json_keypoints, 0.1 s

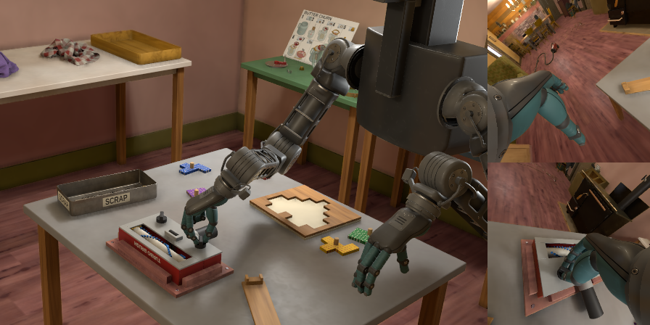R 562 -123 88, -1 0 -100, 87 -50 -1, 9, tips 14 34 125, 24 56 126, 6 60 126, -10 43 56. L 479 417 263, 0 0 -100, -100 0 0, 96, tips 15 12 123, 21 -106 124, 4 -106 125, -13 -107 122. Base. Camera 1324 1178 947, -51 -76 -39, -84 54 6
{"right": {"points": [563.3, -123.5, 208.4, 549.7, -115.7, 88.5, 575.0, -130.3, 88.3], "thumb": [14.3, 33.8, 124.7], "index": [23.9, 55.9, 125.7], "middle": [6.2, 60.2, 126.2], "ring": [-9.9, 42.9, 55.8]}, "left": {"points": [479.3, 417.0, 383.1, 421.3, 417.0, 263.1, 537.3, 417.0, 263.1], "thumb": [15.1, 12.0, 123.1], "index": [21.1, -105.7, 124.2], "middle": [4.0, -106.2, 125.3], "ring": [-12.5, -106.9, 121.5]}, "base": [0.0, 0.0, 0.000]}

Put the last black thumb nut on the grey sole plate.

{"right": {"points": [563.3, -123.7, 210.8, 553.7, -118.1, 90.9, 571.0, -128.1, 90.7], "thumb": [16.4, 49.2, 119.1], "index": [22.1, 49.3, 122.6], "middle": [5.8, 52.6, 122.2], "ring": [-9.9, 43.0, 55.8]}, "left": {"points": [479.4, 416.9, 383.1, 421.3, 416.9, 263.1, 537.3, 416.9, 263.1]}, "base": [-0.1, -0.1, 0.000]}
